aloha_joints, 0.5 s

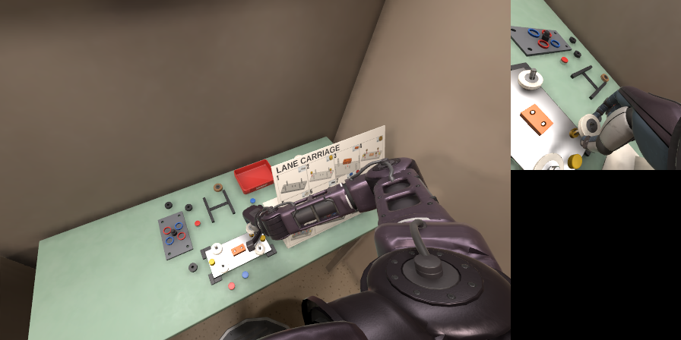R joints 47 51 -102 106 1 -49 90, 407 -163 72, 0 0 -100, 99 16 0, 19, tips 12 17 105, 13 59 105, 6 38 53, -8 35 47, -18 35 43. Torso joints 864. Base. Camera 119 -36 759, 56 -27 -78, -44 -90 0
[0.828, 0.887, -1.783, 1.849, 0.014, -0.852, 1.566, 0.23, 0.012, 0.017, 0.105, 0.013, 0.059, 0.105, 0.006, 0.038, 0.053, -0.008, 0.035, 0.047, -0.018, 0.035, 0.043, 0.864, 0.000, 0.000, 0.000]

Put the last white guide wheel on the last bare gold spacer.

[0.800, 0.864, -1.775, 1.799, -0.012, -0.828, 1.580, 0.04, 0.014, 0.032, 0.101, 0.014, 0.044, 0.101, 0.006, 0.037, 0.054, -0.008, 0.035, 0.047, -0.018, 0.035, 0.043, 0.864, 0.000, 0.000, 0.000]
